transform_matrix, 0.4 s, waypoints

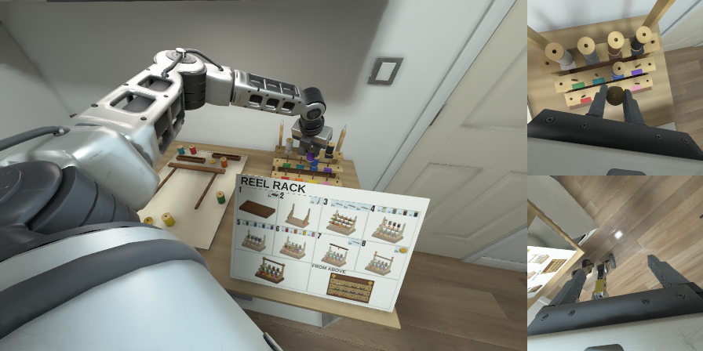R 386 -314 264, 0 0 -100, 0 -100 0, 110. L 601 250 193, 42 3 -91, 7 -100 0, 28. Base. Head 40 43. Camera 104 53 550, 56 47 -68, 64 -77 0
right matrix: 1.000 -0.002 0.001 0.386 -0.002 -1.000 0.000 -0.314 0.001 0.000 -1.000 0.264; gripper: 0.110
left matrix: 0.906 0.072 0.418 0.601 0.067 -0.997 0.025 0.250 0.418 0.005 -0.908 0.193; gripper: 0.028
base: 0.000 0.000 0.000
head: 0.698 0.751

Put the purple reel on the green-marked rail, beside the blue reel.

right matrix: 1.000 -0.001 0.000 0.386 -0.001 -1.000 0.000 -0.314 0.000 0.000 -1.000 0.264
left matrix: 0.879 0.243 0.410 0.679 0.221 -0.970 0.100 0.206 0.422 0.003 -0.907 0.183; gripper: 0.000
